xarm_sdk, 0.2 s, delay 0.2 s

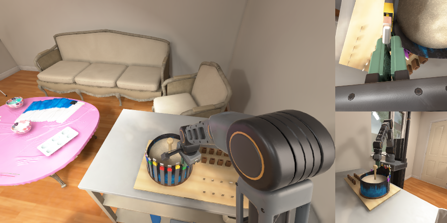R 392 157 960, 1 1 -100, 77 63 1, 5. Base. Camera 22 180 1574, 74 12 -66, 16 -99 0
arm.set_servo_cartesian([392.3, 156.9, 960.2, 179.2, -0.2, 129.3])
arm.set_gripper_position(48)
base.move(0.0, 0.0, 0.0)

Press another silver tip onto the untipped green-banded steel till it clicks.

arm.set_servo_cartesian([391.5, 156.5, 952.2, 179.6, -0.2, 129.3])
arm.set_gripper_position(3)
